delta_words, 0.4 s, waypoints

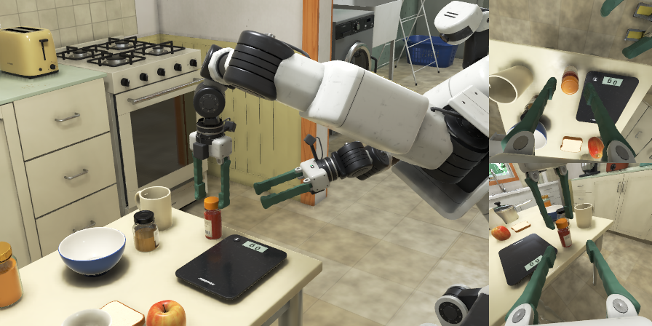R 32 631 1311, -94 28 -19, -19 0 98, 67. L -96 611 1261, -3 100 0, 78 2 -62, 61. Camera 723, -1 38 92, 100 3 0

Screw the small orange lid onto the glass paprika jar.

R right 0 L right 14 up 40 near 8 tipaway 9 ccw 16 tipleft 10
